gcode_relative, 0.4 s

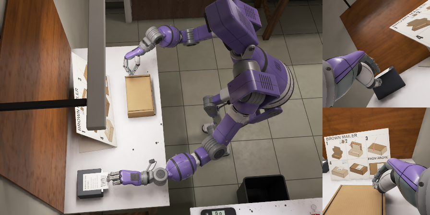R 591 -73 140, 11 63 -77, 99 -16 0, 0, tips 16 43 122, 21 53 124, 4 55 124, -12 59 122. L 707 456 84, 82 1 -58, -58 -1 -82, 20, tips 15 -30 124, 24 -65 125, 6 -65 125, -10 -40 65. Base. Camera 554 836 1614, -6 -43 -90, -100 8 3

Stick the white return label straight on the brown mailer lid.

T1 G91 G1 X0.0 Y0.0 Z0.0 A0.0 B0.0 C0.0 S8.3
T1 M100 (thumb) -1.7 -12.2 4.4
T1 M100 (index) 0.2 8.1 3.0
T1 M100 (middle) -0.1 4.2 2.3
T2 G91 G1 X17.9 Y-0.2 Z-1.7 A0.0 B0.0 C0.2 S19.3
T2 M100 (thumb) 0.1 2.5 1.0
T2 M100 (index) 0.0 -1.0 0.3
T2 M100 (middle) 0.0 -0.1 0.7
